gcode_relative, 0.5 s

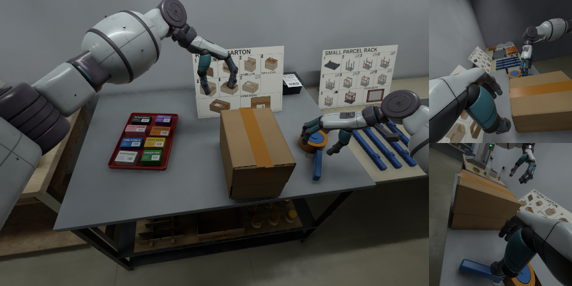R 620 -446 179, 2 16 -99, 59 79 14, 69, tips 21 14 153, 30 103 154, 6 103 154. L 796 -108 339, -29 -11 -95, -25 97 -4, 66, tips 21 -15 153, 30 -101 154, 6 -101 155. Base. Head -8 49. Camera 175 -9 756, 66 -9 -75, -13 -99 0

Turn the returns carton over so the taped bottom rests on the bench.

T1 G91 G1 X8.0 Y55.9 Z19.8 A20.0 B6.1 C-25.7 S89.7
T1 M100 (thumb) -0.1 -6.0 0.0
T1 M100 (index) 0.0 6.5 0.1
T1 M100 (middle) 0.0 6.3 0.0
T2 G91 G1 X-99.3 Y40.9 Z-4.2 A-6.9 B15.9 C24.6 S63.1
T2 M100 (thumb) 0.1 0.0 0.0
T2 M100 (index) 0.0 1.6 0.0
T2 M100 (middle) 0.0 1.0 0.0
